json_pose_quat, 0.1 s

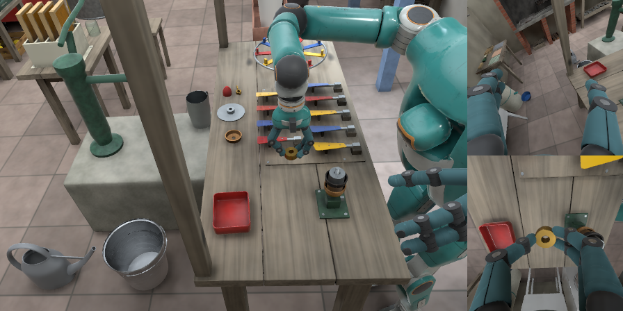R 447 -96 992, -2 1 -100, -96 28 2, 24, tips 0 -21 146, 12 19 146, -12 20 147. L 461 300 1268, 84 -33 -42, -50 -77 -39, 126, tips 0 75 145, 12 -74 147, -12 -74 147. Camera 715 518 1657, -13 -69 -71, -96 27 -9
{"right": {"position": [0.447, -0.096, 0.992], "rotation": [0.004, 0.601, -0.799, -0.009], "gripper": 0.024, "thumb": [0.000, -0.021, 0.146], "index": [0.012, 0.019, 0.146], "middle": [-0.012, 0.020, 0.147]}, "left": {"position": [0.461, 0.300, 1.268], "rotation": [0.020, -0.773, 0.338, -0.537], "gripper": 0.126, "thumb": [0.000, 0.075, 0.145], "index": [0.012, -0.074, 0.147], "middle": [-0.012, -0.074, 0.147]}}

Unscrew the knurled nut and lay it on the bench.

{"right": {"position": [0.457, -0.105, 0.961], "rotation": [0.005, 0.421, -0.907, -0.007], "gripper": 0.009, "thumb": [0.000, -0.009, 0.142], "index": [0.012, 0.010, 0.144], "middle": [-0.012, 0.010, 0.144]}, "left": {"position": [0.462, 0.300, 1.268]}}
